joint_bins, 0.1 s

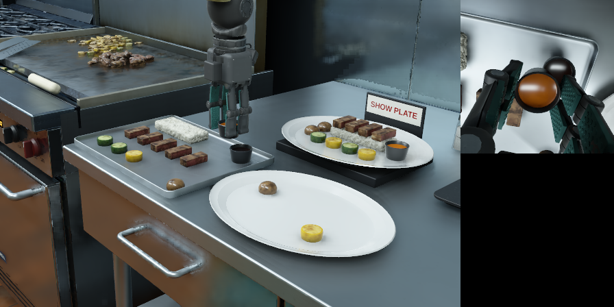R joints 108 9 13 63 -20 -46 13, 943 -237 82, 1 1 -100, -5 -100 -1, 44. Torso joints 846. Camera 242 -1113 458, 58 72 -37, 78 -62 2

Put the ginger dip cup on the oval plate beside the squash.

129 133 127 129 125 128 126 97 128
